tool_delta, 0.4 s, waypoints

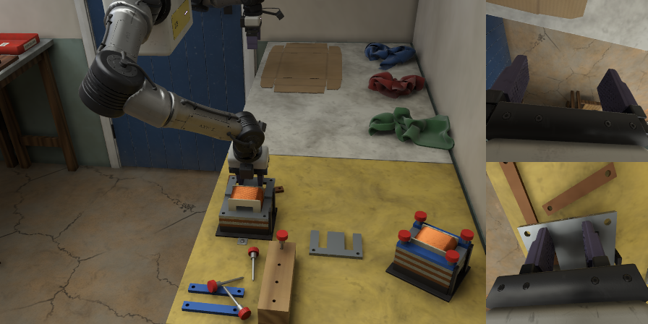R -10 713 1037, 5 96 29, 99 0 -16, 39. L 16 614 1815, 0 100 0, -13 0 -99, 94. Base. Camera 793, -2 54 84, 100 4 0

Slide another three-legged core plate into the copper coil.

R481500495500500500461 L500500500 B500500500
